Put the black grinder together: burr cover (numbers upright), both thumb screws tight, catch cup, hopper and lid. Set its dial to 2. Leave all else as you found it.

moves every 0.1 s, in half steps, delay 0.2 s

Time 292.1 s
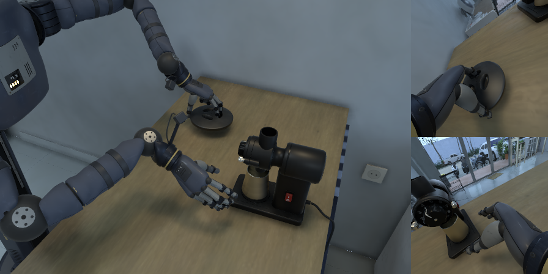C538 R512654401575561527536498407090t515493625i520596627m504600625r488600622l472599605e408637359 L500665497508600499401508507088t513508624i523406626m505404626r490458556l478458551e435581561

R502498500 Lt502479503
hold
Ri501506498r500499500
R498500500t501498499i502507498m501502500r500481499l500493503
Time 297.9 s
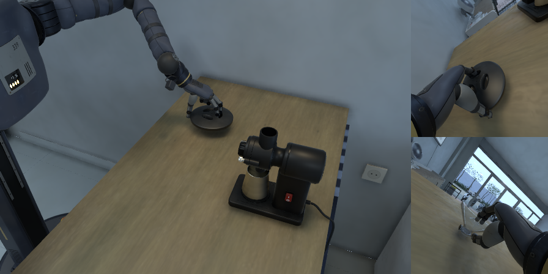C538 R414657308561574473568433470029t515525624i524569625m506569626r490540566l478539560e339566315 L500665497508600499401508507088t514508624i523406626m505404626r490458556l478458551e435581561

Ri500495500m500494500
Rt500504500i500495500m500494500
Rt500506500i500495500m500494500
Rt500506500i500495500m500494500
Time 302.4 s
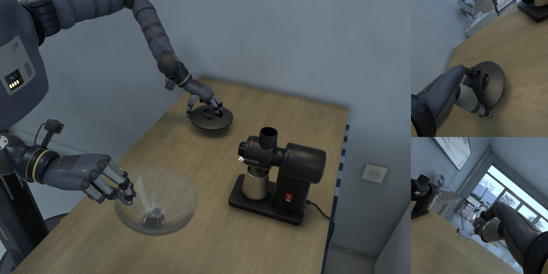C538 R466612354565575487573433484000t515540623i524552625m506552626r490543556l478542551e354602313 L500665496508600499401508507088t513508624i523406626m505404626r490458556l478458551e435581561

R566466561500490498500
R563466560500492498500
R563466560500492498500
R566466561500492498500
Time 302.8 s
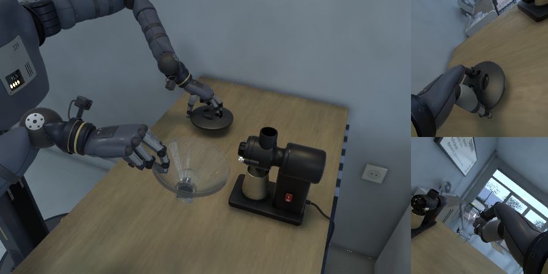C538 R481605368566575492574434490000t515540623i524552625m506552626r490543556l478542551e377618322 L500665497508600499401508507088t513508624i523406626m505404626r490458556l478458551e435581561

R566466561500492500500
R565466559500492500500e579484547
R565466557500492498500
R565466557500492498500t505539477i494481490m497476484
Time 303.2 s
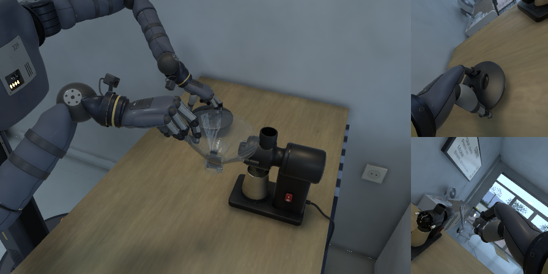C538 R495598381566575495575434494000t515540623i524552625m506552626r490543556l478542551e398620333 L500665497508600499401508507088t513508624i523406626m505404626r490458556l478458551e435581561

R565468559502490498500
R565468559502490498500
R565466557500492498500
R560474552500494500500
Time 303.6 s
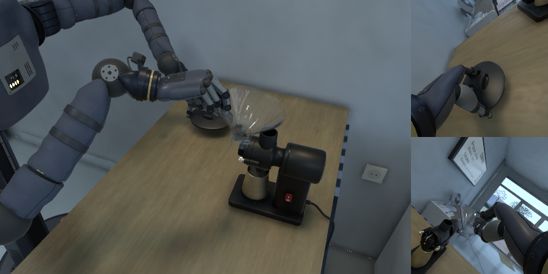C538 R510591394566575500575434500000t515540623i524551625m507552626r490543556l478542551e414615344 L500665497508600499401508507088t513508624i523406626m505404626r490458556l478458551e435581561

R554488543500494502500
R543504527501496504500
R528518509501498506500
R514522498501500506500
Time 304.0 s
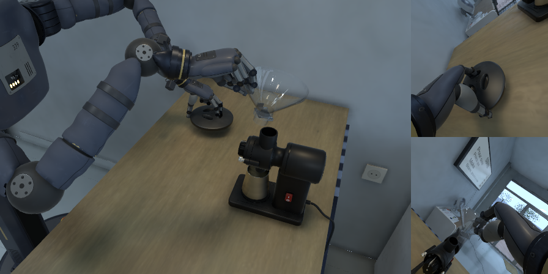C538 R523586406565576503576435504000t515540623i525551625m507552626r490543556l478542551e425609356 L500665497508600499401508507088t513508624i523406626m505404626r490458556l478458551e435581561

R503512495
hold
hold
hold
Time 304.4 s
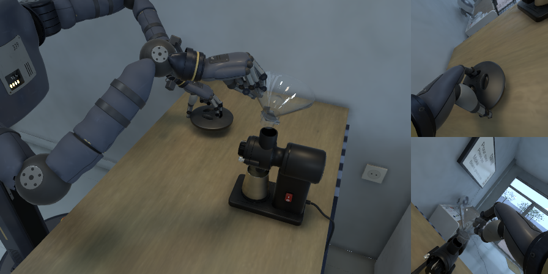C538 R527590408562579504578438505000t515540623i525551625m507552626r490543556l478542551e426608359 L500665496508600499401508507088t513508624i523406626m505404626r490458556l478458551e435581561

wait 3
Rm497476483
hold
hold
R498510500501500494500
R496522503500500490500e486522490
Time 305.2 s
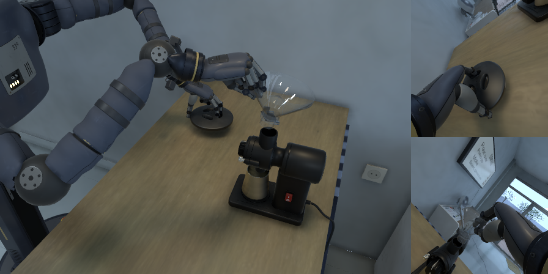C538 R527590408562578504578438504000t515540624i525551625m506552626r490543556l478542551e426609359 L500665497508600499401508507088t513508624i523406626m505404626r490458556l478458551e435581561

R496524503498500490500
R496518501
R496514501 Lt501479503
R500510500502500498500
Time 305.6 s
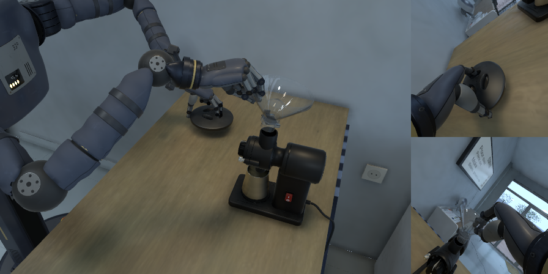C538 R527593408566575503575434505000t515540624i525551625m506552626r490543556l478542551e424612357 L500665497508600499401508507088t513508624i523406626m505404626r490458556l478458551e435581561

R504508501
R508504501
R510500500
R508500501500500498500
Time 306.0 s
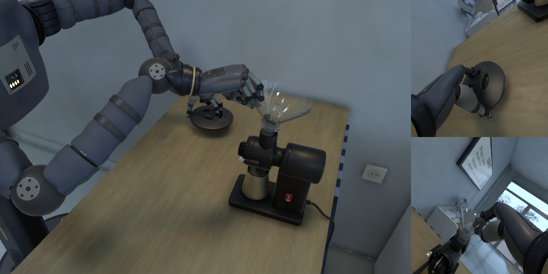C538 R527596408567574504574433504000t515540624i525551625m506552626r490543556l478542551e423614357 L500665497508600499401508507088t514508624i523406626m505404626r490458556l478458551e435581561

R502502500499500496500
R496506499499500492500
R494508499500500490500
R494508499500500490500
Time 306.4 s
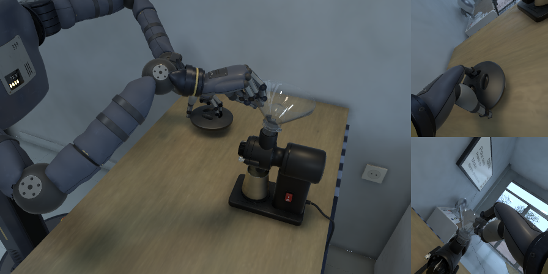C538 R529596408568574504573432505000t515540624i524551625m506552626r490543556l478542551e424614358 L500665497508600499401508507088t514508624i523406626m505404626r490458556l478458551e435581561

R494508499501500492500
R494506499501500492500
R492506499500500490500
R492506499500500490500t506539477i494481490m497475482
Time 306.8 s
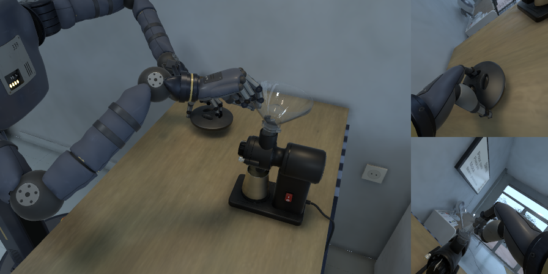C538 R527598408572569504569428505000t515540624i524551625m506552626r490543556l478542551e421618357 L500665497508600499401508507088t514508624i523406626m505404626r490458556l478458551e435581561

R492506499500500490500
R491506497501500492500
R491506497501500492500
R494506499501500492500
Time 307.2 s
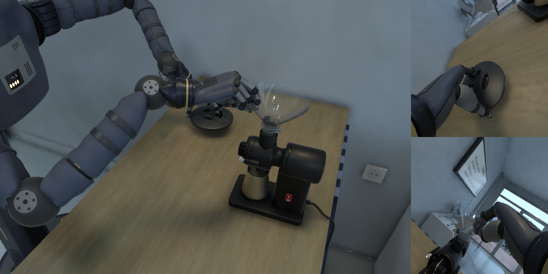C538 R526599408577564504564423504000t515540624i523551625m506552626r490543556l478542551e419622357 L500665497508600499401508507088t514508624i523406626m505404626r490458556l478458551e435581561

R496508501501500494500
R498510500
R498512500
R500512500
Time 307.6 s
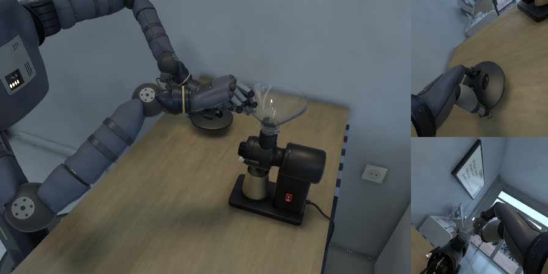C538 R525601408580560504560420504000t515540624i523551625m506552626r490543556l478542551e416626357 L500665497508600499401508507088t514508624i523406626m505404626r490458556l478458551e435581561

R500506500
hold
hold
hold
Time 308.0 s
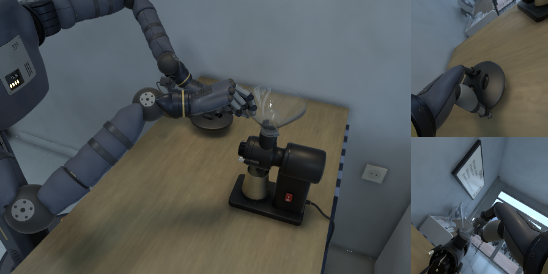C538 R525603408580560504560420504000t515540623i523551625m506552626r490543556l478542551e415627357 L500665497508600499401508507088t514508624i523406626m505404626r490458556l478458551e435581561

Rt502521491i498490495m498486492
Rt500499500i500499500m500499500
Rt500499500i500501500m500501500
R500502500t499498500i500503500m498503500
Rt500498499i500504499m499504499
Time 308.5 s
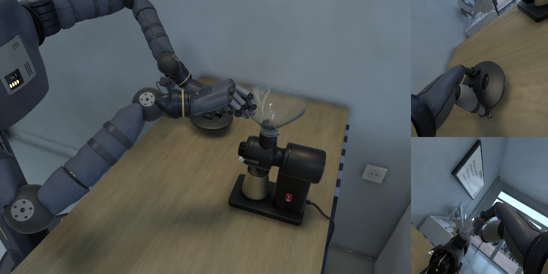C538 R525603408580560504560420504000t515538624i524552625m508552626r490543556l478542551e415627357 L500665497508600499401508507088t514508624i523406626m505404626r490458556l478458551e435581561

Rt500493500i500508500m499509499r500499502l500499501
Rt500485500i499516500m499517499r500496504l500499504
Rt500478501i500522501m500522500r500499505l500499503
Rt500481500i500520500m500519500r500499503l501499505
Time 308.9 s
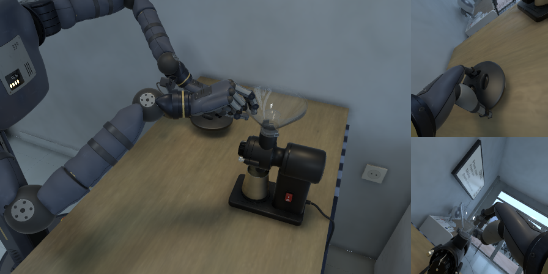C538 R525603408580560504560420504011t515533624i524559625m506560625r490542557l478541552e415627357 L500665497508600499401508507088t514508624i523406626m505404626r490458556l478458551e435581561

Rt500489500r500501504l501499504 Lt502480503i500513501
Rl501499504
Rr500500503l500500502
Rr500500502
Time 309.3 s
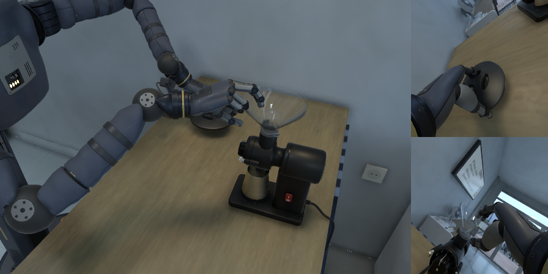C538 R525603408580560504560420504053t515513624i524581625m506581625r490541562l479539558e415627357 L500665497508600499401508507088t514508624i523406626m505404626r490458556l478458551e435581561

Rl500500501
Rr500499501
Rr500499501
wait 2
Lt500479503i501513501
R498498500
R498496500
R496496499
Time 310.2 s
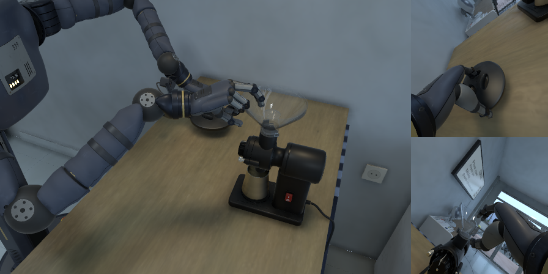C538 R525603408580560504560420504055t515512624i524582625m506582625r490540566l479539560e415627357 L500665497508600499401508507088t514508624i523406626m505404626r490458556l478458551e435581561

R494494499
R492494499
R488490500
R484488499 Lt499479503m499508500
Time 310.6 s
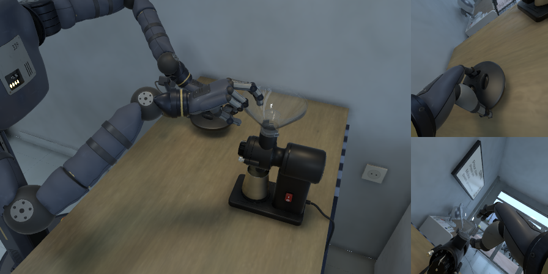C538 R524602408580560504560420504055t515512624i524582625m506582625r490540566l479539560e415627357 L500665497508600499401508507088t514508624i523406626m505404626r490458556l478458551e435581561

R473480499
R461472497e494490479
R453464496e493486475
R449460497e494486477
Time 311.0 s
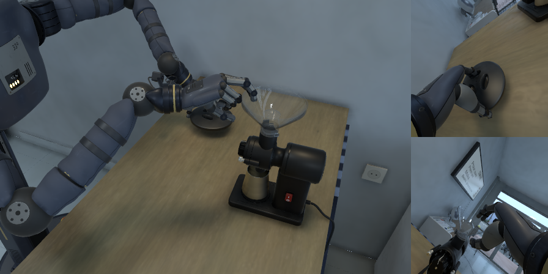C538 R519598408580560504560420504055t515512624i524582625m506582625r490540566l479539560e414627355 L500665497508600499401508507088t513508624i523406626m505404626r490458556l478458551e435581561

R459468497
R480486500
hold
hold
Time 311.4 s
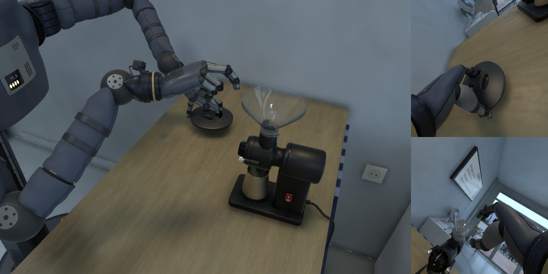C538 R510591407580560504560420504055t515512624i524582625m506582625r490540566l479539560e413625350 L500665497508600499401508507088t513508624i523406626m505404626r490458556l478458551e435581561

hold
hold
R498496500
Lt501480503
hold
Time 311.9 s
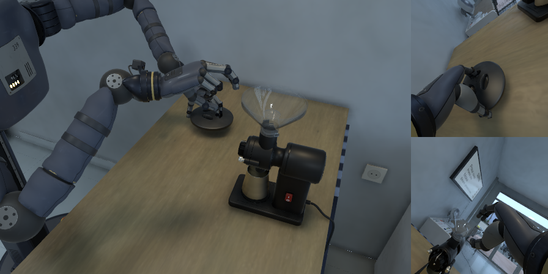C538 R510592407580560504560420504055t515512624i524582625m506582625r490540566l479539560e413625350 L500665497508600499401508507088t513508624i523406626m505404626r490458556l478458551e435581561

hold
R474506468 L500458498
R450512436 L497418494
R437512422 L490402479500504498500
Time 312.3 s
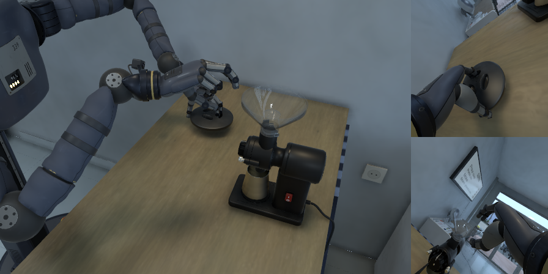C538 R510591407580560504560420504055t515512624i524582625m506582625r490540566l479539560e413624350 L500665497508600499401508507088t513508624i523406626m505404626r490458556l478458551e435581561

R437512420e420494429 L484406466502506500500
R442514423e412486428 L485412460502506500500
R444514425e407480433 L484416456500508500500t502479503
R444514425e402474438 L482418455500508500500
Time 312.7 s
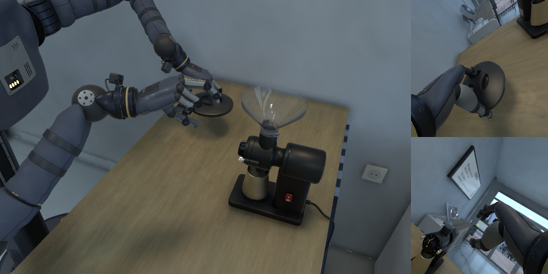C538 R498594392580560504560420504055t515512624i524582625m506582625r490540566l479539560e398625336 L499647493509600499401509509088t513508624i523406626m505404626r490458556l478458551e433574563

R442514425e396466443 L481416453500508500500
R440514423e391454448 L483416450500508500500
R445514429 L487416448500508500500
R466508457 L494420444502510502500
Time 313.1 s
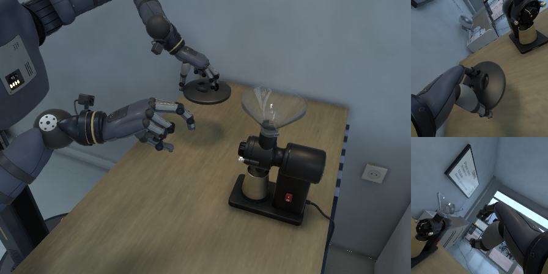C538 R485597375580560504560420504055t515512624i524582625m506582625r490540566l479539560e376620323 L495628483509600499402509515088t514508624i523406626m505404626r490458556l478458551e434565560

L504426440502510502500e516450454
L517432436500510500500
L522434431500510500500
L524436429500510500500
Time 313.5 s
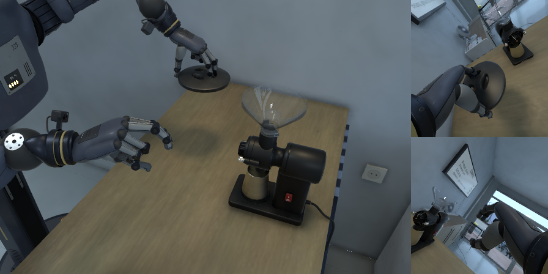C538 R477598366580560504560420504055t515512624i524582625m506582625r490540566l479539560e362612317 L493611471508600499403508522088t514508624i523406626m505404626r490458556l478458551e437556552

L524438429500510498500
L526438428500510498500
L528440430500510498500
L536448429500510498500
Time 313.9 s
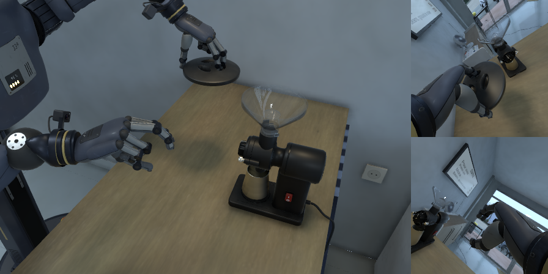C538 R478599366580560504560420504055t515512624i524582625m506582625r490540566l479539560e362612317 L499597455508600499405508529088t514508624i523406626m505404626r490458556l478458551e441549539

L544458427500512500500
L552470426500510500500
L560478426500510498500
L565486430500510498500
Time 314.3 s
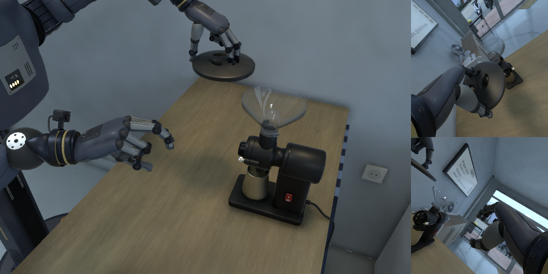C538 R478599366580560504560420504055t515512624i524582625m506582625r490540566l479539560e362612317 L506586440508600499408508537088t514508624i523406626m505404626r490458556l478458551e446545523

L565488432500508498500
L562490436500508498500
L557492441499508496500
L546502453499506496500t500480503
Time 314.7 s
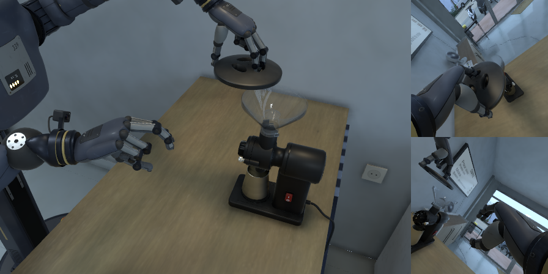C538 R478599366580560504560420504055t515512624i524582625m506582625r490540566l479539560e362612317 L520582424508600498410508544088t514508624i523406626m505404626r490458556l478458551e450549502

L533518470
L523530484
L517532493
L510524498
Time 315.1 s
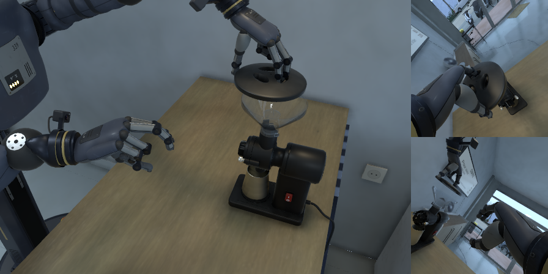C538 R478599366580560504560420504055t515512624i524582625m506582625r490540566l479539560e362612317 L530583413508600498413508548088t514508624i523406626m505404626r490458556l478458551e449555482

L504512499
hold
hold
hold
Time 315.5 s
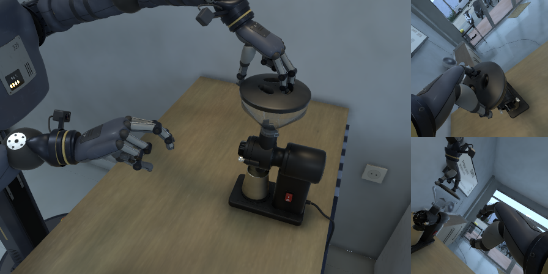C538 R478599366580560504560420504055t515512624i524582625m506582625r490540566l479539560e362612317 L532588412509600498413509548088t514508624i523406626m505404626r490458556l478458551e450559479

hold
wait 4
L498506500497500496500
L496512503495502493500
L497516505495502495500
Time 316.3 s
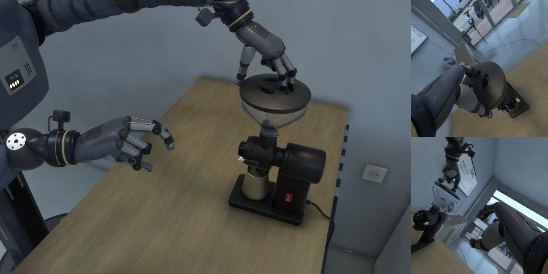C538 R478599366580560504560420504055t515512624i524582625m506582625r490540566l479539560e362612317 L532588412509600498413509548088t514508624i523406626m505404626r490458556l478458551e450559479

L497514505495500497500
L500510500
L503504495
L503504495500500502500
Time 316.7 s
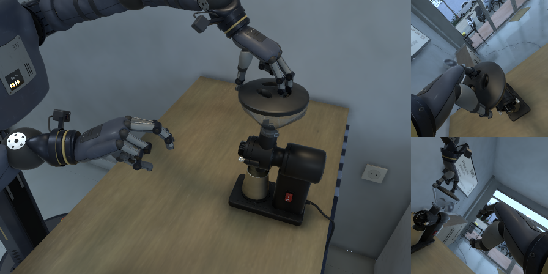C538 R478599366580560504560420504055t515512624i524582625m506582625r490540566l479539560e362612317 L532591413513599494413514548088t514508624i523406626m505404626r490458556l478458551e452559487

L504504497503500506500
L502508500503500506500
L500510500503500506500
hold
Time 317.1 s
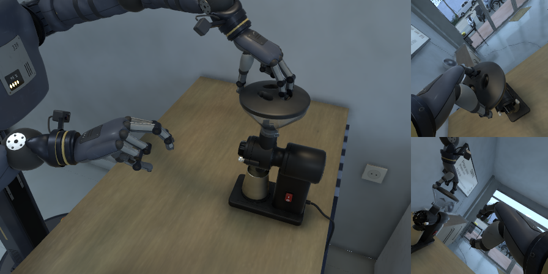C538 R478599366580560504560420504055t515512624i524582625m506582625r490540566l479539560e362612317 L533592412511599495413512548088t514508624i523406626m505404626r490458556l478458551e452560484

hold
hold
hold
L498504500t500485503i501510501m499506500
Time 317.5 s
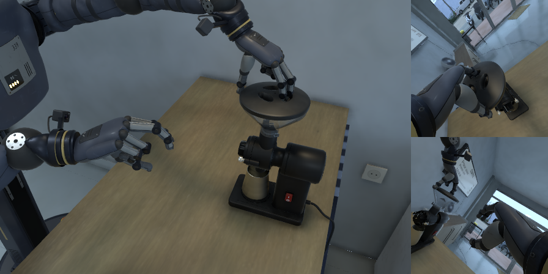C538 R478599366580560504560420504055t515512624i524582625m506582625r490540566l479539560e362612317 L533593412510599496413511548088t514508624i523406625m505404626r490458556l478458551e451561482

L500502500t500495501i500503500m500502500
L500500500t500501500i500499500m500499500
Lt500502499i500498500m500498500
Lt500502499i500497500m499497500
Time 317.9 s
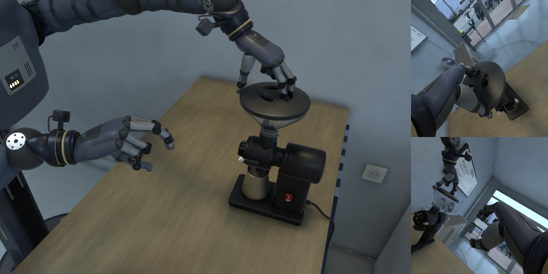C538 R478599366580560504560420504055t515512624i524582625m506582625r490540566l479539560e362612317 L533593412510599496413510548090t514509624i523405625m506403626r490458556l478458551e451561482

L498498500t500503499i500496500m499496500
L498494500m500496500
L500488500t501501500i500497500m500496500r500501502l500501501
L500478500t501498501i501496500m501497500r500503503l500500503
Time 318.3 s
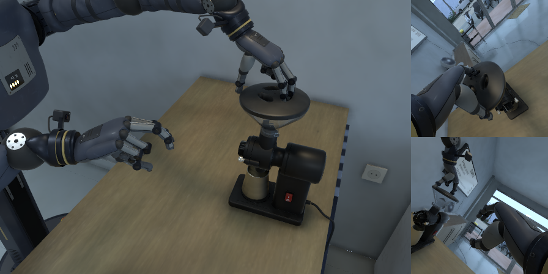C538 R478599366580560504560420504055t515512624i524582625m506582625r490540566l479539560e362612317 L532593412509600496413510548096t514512623i523400625m505399626r490458556l478458551e451561481

L498468500500500498500r500501506l500501504
L487454508496500491500r500501504
L476446514491500485500r500500503l501503504e510468577
L480462516492500489500r500500502l501502503
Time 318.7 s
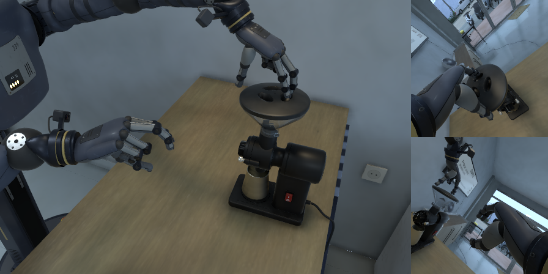C538 R478599366580560504560420504055t515512624i524582625m506582625r490540566l479539560e362612317 L532588412510599496413511548096t514511623i524396625m506396626r490460561l478459555e450559480

L491486508r500500502l501501503
Lr500500502
Lr500500502l500500502
Lr500500502l500500501
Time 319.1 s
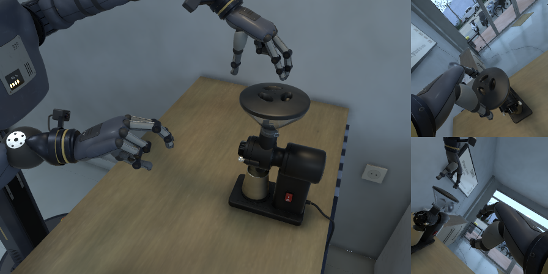C538 R478598366580560504560420504055t515512624i524582625m506582625r490540566l479539560e362612317 L529581414517598492414519547096t515511623i524396625m506396626r490460564l479461558e451554491

hold
hold
L499500504
hold
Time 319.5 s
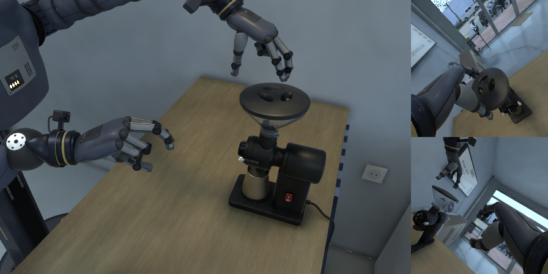C538 R478599366580560504560420504055t515512624i524582625m506582625r490540566l479539560e362612317 L529581414517598492414519547096t515511623i524396625m506396626r490460566l479461560e451554491

hold
hold
hold
hold
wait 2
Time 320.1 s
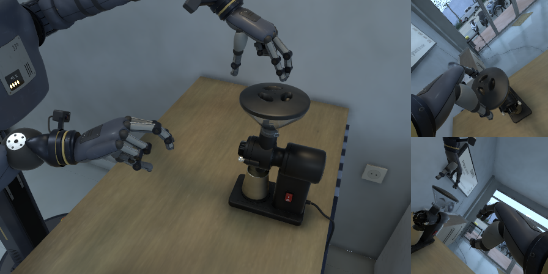C538 R478599366580560504560420504055t515512624i524582625m506582625r490540566l479539560e362612317 L529581414517598492414518547096t515511623i524396625m506396626r490460566l479461560e451554491

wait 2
L465496522
L433494546
L431500571
L446512585
L463522590
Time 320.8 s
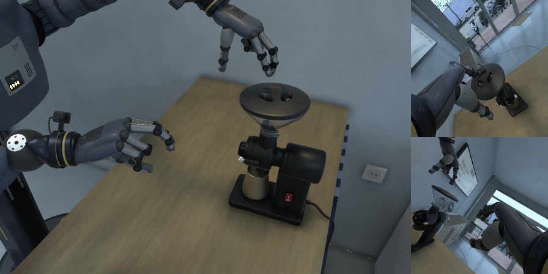C538 R478599365580560504560420504055t515512624i524582625m506582625r490540566l479539560e362612317 L520581420517598492414519547096t515511623i524396625m506396626r490460566l479461560e451551502

L471526590
L474528592
L472526594
L472524594
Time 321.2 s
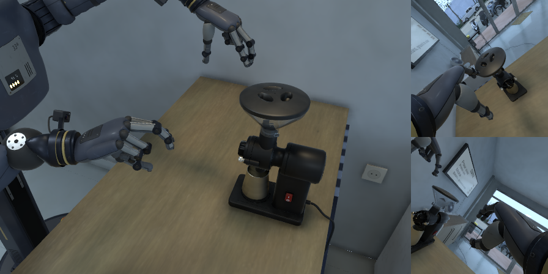C538 R478599366580560504560420504055t515512624i524582625m506582625r490540566l479539560e362612317 L512585439517598492414519547096t515511623i524396625m506396626r490460566l479461560e448551525

L472524592
L472526592e458518583
L473526590
L473524590
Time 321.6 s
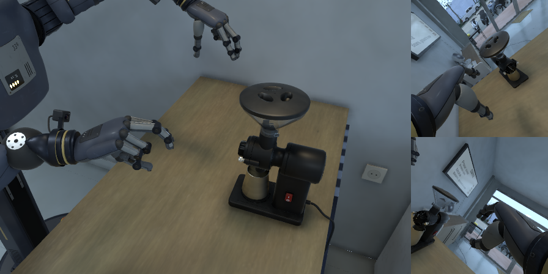C538 R478599366580560504560420504055t515512624i524582625m506582625r490540566l479539560e362612317 L506591459517598492414519547096t515511623i524396625m506396626r490460566l479461560e442556545

L475524586
L483514554
hold
hold
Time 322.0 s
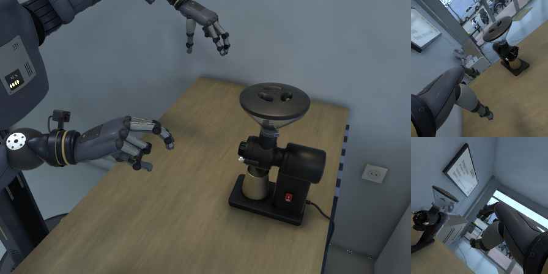C538 R478599366580560504560420504055t515512624i524582625m506582625r490540566l479539560e362612317 L501596478517598492414519547096t515511623i524396625m506396626r490460566l479461560e431562561

L501500496
hold
Rt500497501i499504501m500495499
Rt500490501i497511501m499482489
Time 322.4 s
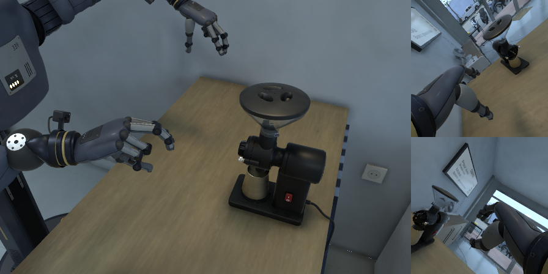C538 R478599365580560504560420504055t515512624i524582625m506582625r490540566l479539560e362612317 L500596478517598492414518547096t515511623i524396625m506396626r490460566l479461560e430562563

Rt500482500i494518500m499468472
Rt501480498i494518498m500469460
Ri494512497m502482463
Ri497505498
